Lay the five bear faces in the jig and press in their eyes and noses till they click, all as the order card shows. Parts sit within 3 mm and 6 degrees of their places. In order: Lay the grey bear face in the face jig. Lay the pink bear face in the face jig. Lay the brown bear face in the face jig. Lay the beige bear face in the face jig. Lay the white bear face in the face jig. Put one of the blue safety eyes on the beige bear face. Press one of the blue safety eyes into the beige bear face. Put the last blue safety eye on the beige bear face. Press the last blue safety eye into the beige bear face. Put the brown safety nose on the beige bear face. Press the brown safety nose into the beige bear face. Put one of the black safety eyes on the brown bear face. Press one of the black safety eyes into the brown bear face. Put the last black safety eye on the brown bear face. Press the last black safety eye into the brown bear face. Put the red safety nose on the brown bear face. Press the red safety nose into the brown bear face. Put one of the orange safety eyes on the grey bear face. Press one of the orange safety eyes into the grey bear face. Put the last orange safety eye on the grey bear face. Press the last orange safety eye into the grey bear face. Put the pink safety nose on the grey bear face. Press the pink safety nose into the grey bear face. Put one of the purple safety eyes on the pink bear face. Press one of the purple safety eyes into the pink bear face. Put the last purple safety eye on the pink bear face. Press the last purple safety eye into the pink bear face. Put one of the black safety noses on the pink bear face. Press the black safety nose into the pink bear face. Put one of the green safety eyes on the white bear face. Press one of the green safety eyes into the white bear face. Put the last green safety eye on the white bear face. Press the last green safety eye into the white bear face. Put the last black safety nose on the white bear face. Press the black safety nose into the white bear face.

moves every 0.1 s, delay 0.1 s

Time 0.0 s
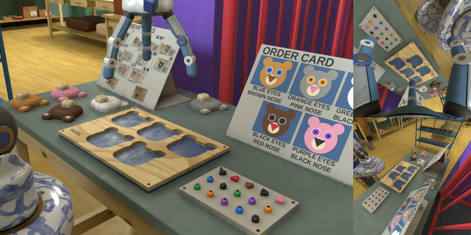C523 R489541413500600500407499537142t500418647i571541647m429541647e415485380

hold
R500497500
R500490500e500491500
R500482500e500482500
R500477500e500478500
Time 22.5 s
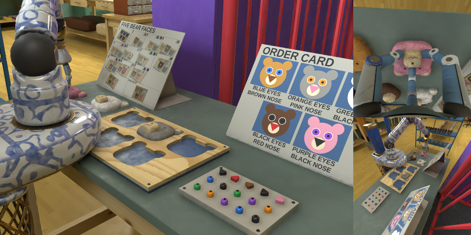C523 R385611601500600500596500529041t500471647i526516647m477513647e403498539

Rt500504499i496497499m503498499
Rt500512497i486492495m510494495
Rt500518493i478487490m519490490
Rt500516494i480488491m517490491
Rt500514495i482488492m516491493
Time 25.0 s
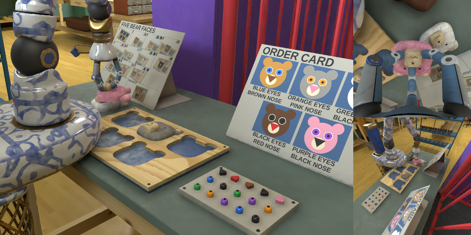C523 R443594544500600501529499596037t500474646i525515646m479512646e425470494

R539500461499480500500
R540500460499480500500
R540499460499481499500
R539499461499483499500i476483487m523490488
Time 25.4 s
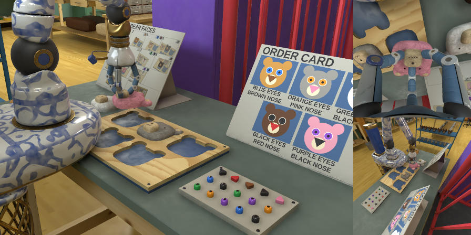C523 R458594530499600501503499600037t500474646i525515646m479512646e426469489

R539500461499485499500
R537500463499486499500
R532500467499488499500
R523500476499492499500
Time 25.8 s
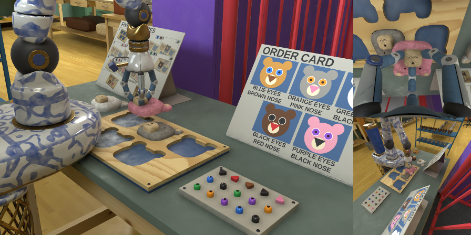C523 R476594513499600501479499598037t500474646i525515646m480512646e431470484

R515500486
R508499493
R503499498499500500500t501514495i481487491m516493493
Rt501513495i482487492m515493493
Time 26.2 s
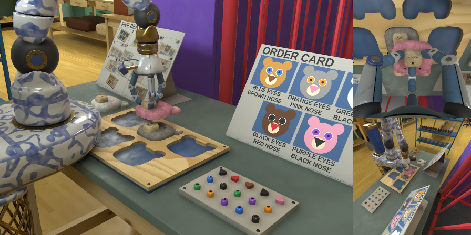C523 R480594509500600501476499597037t500474646i525515646m480512646e433470484

Ri482487491
hold
B496497500
B488492500
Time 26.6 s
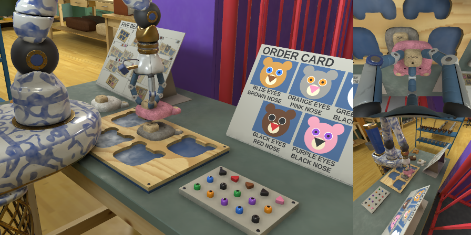C523 R480594509499600500476500597037t500474646i525515646m480512646e433470483

B480487501
B472482501
B466478501
B461475500
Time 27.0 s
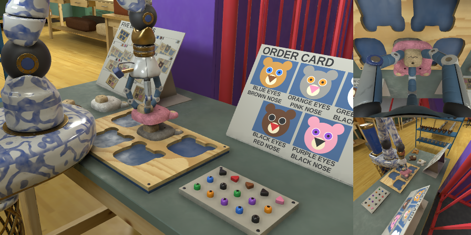C523 R478594498500600500475500597037t500474646i525515646m480512646e431470475

B459473500
B458473501
B461475501
B465478501
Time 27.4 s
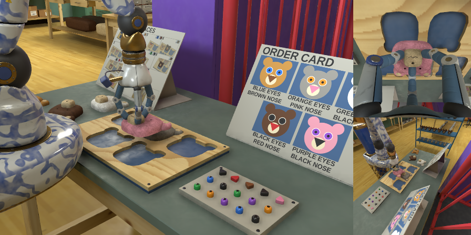C523 R473594478500600500475500597037t500474646i525515646m480512646e426470455

B471481501
B478486500
Rt501514495i480487491m514493494 B487491500
hold
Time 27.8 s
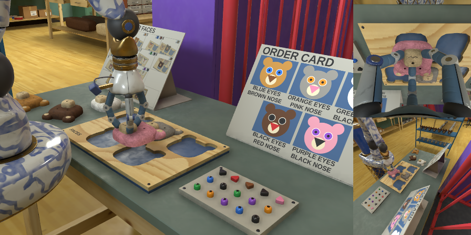C523 R470594465500600500475500597037t500474646i525515647m479512646e423470440

hold
hold
hold
hold
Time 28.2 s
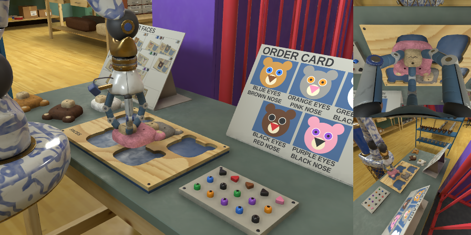C523 R470594464500600500475500597037t500474647i525515647m479512646e423470439

hold
R500500500
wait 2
R500504500
R500509501
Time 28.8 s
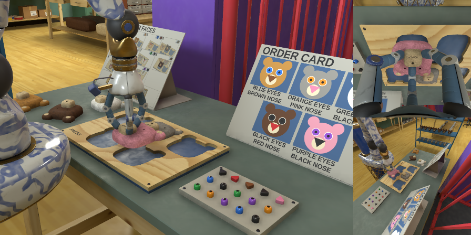C523 R470594464500600500475500597037t500474647i525515647m479512646e423470439

R500516501
R500521500
R500518500t501514494i479486489m516493493
R500512500t501516493i477485487m518492491
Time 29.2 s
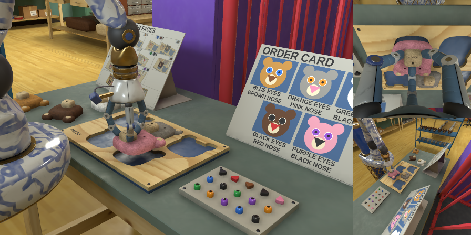C523 R470602465499600500475500597037t500474647i525515647m479512646e430473442

R499506500t501518492i475484486m520490490
Rt501513495i480487490m514494494
Rt501513495
Rt501513495
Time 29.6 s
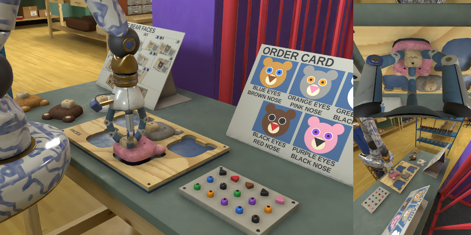C523 R470604465500600500475500597037t500474646i525515646m479512646e431473443

Rt501513495i480486490
R500501498500498500500
R500502497500497500500
R500504498500498500500
R501504500500499500500
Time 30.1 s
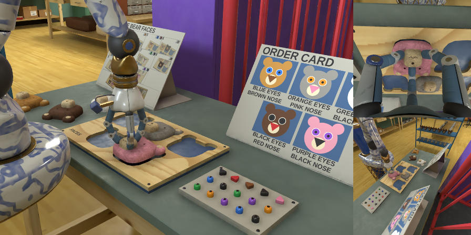C523 R470605464500600500473500596037t500474646i525515646m479512646e431473443

R501505500
R500505500
R499505500
R500505500
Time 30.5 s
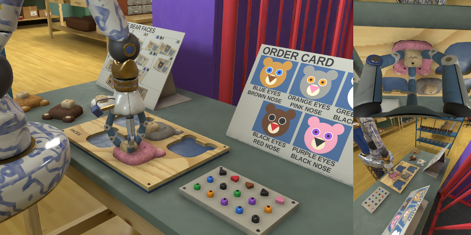C523 R470607464499600500472500596037t500474646i525515646m479512646e434474444

R500506500
R500505500
R500503500
R500499500t501515494i478484488m517493492
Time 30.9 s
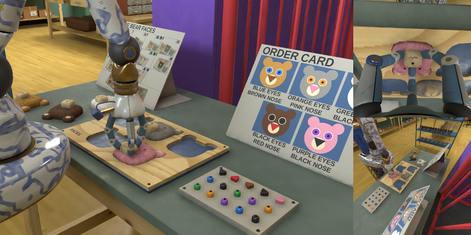C523 R470609464500600500472500596037t500474646i525515646m479512646e435475445

Rt501515494
Rt501515494
Rt501515494
hold
R500500500
Rt501508497i488492495m509497497
Rt500501500i499500500m501500500
Rt500499500i501500500m499500500
Rt500499500i501500500m499501500
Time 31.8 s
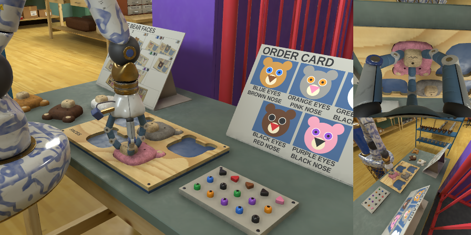C523 R470609464500600500472500596041t500472647i527516647m477513646e435475445

Rt500498500i501500500m498501500
Rt500498500i502501500
Rt500491500i508504500m491505500
Rt500490500i509505500m490506500
Ri506503500
Ri501500500
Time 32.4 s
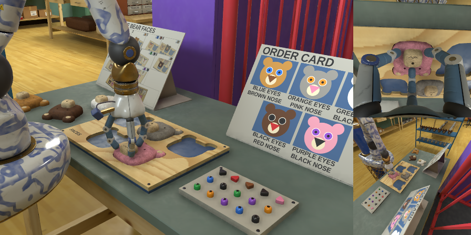C523 R470609464500600500472500596056t500464647i533519647m470517647e435475445

hold
hold
R500499499
R500498499
R500497500
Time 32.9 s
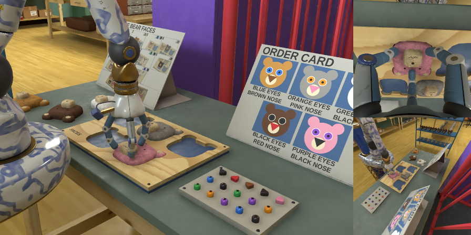C523 R470609464500600500472500596062t500461647i534520647m466519647e435475444

R500496500
R500490500
R499482501
R493476509500503500500
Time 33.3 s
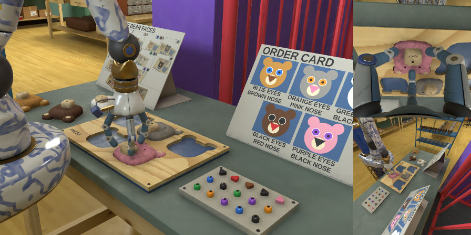C523 R470607464500600500472500596062t500461647i534520647m466519647e433474443

R484474523500508500500
R474479538500514500500
R466487549500520500500
R462495554500524501500
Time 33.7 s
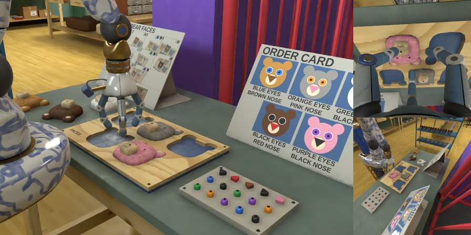C523 R463596473500600500483500599062t500461647i534520647m466519647e422470442

R460499556501527501500
R459500556501529501500
R459500557501531501500
R459501557501532500500
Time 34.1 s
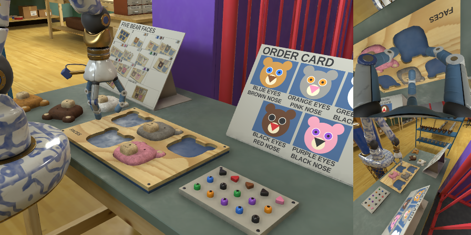C523 R446595496500600499522501598062t500461647i534520647m466519647e418471450

R460501556501533500500
R459500557502533501500
R460500556502532501500
R460501557501531500500
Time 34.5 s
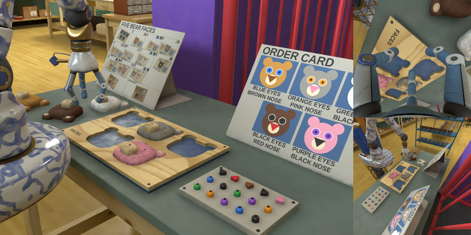C523 R428595519500600499564501577062t500461647i534520647m466519647e415475463

R460501557501529500500
R463501552501526501500
R468500545502524501500
R476501534502518500500
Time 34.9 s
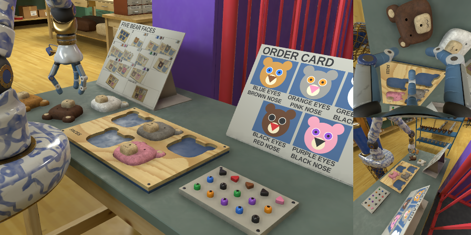C523 R411595542500600499590501543062t500461647i534520647m466519647e408483478

R484501523501512500500
R492500512501506500500
hold
R499500501
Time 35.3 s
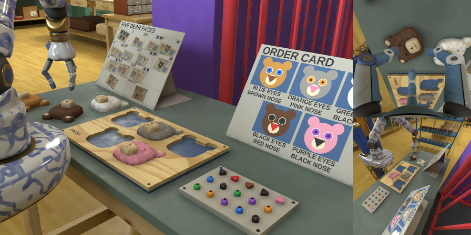C523 R403595553500600499597500524062t500461647i534520647m466519647e404488485

hold
hold
R501504500t500502500i498499500m502499500
R501509500500501500500t500506499i493496499m507496499
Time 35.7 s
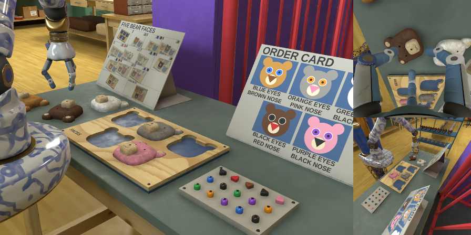C523 R403595553500600500597500524062t500461647i534519647m466519647e403488485

R500517500t500502500i498499500m502499500
R500523499
R500527499i502501500
R501527499
